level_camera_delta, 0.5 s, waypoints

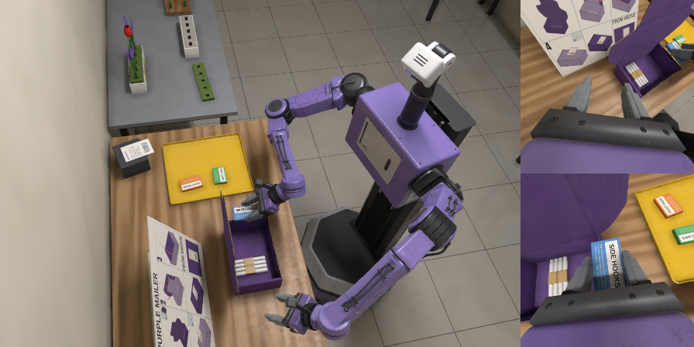R 18 1375 770, -73 68 -11, -15 0 99, 53. L 103 1256 390, -65 67 36, 48 0 88, 54. Base. Camera 2274, 4 83 56, 100 -5 0

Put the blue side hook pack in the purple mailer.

R501500420499496501490 L500500500500500500500 B500500500
